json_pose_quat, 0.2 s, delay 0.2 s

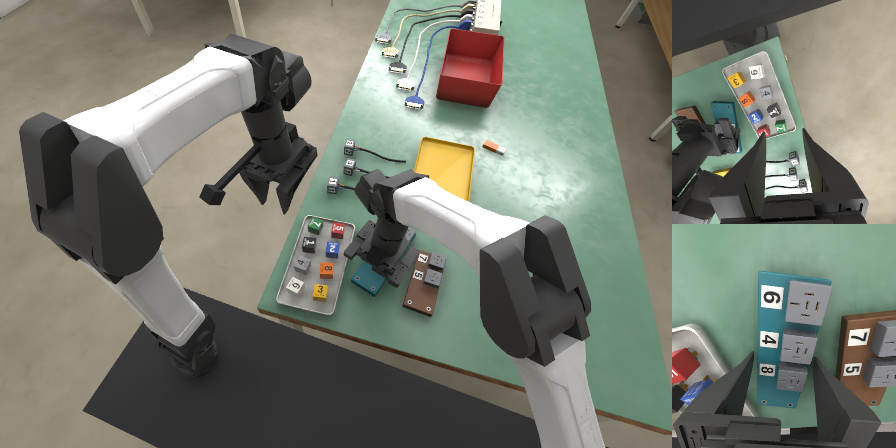R 393 41 19, -12 6 -99, -25 -97 -3, 75. L 323 254 202, 4 -7 -100, 15 99 -6, 46. Camera 20 24 693, 51 19 -84, 34 -94 0
{"right": {"position": [0.393, 0.041, 0.019], "rotation": [0.022, -0.990, 0.124, 0.061], "gripper": 0.075}, "left": {"position": [0.323, 0.254, 0.202], "rotation": [0.024, 0.075, 0.996, -0.033], "gripper": 0.046}}

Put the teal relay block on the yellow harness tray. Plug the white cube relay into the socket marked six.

{"right": {"position": [0.391, 0.042, 0.050], "rotation": [0.043, -0.964, 0.253, 0.069]}, "left": {"position": [0.304, 0.242, 0.173], "rotation": [0.074, 0.273, 0.955, -0.089]}}
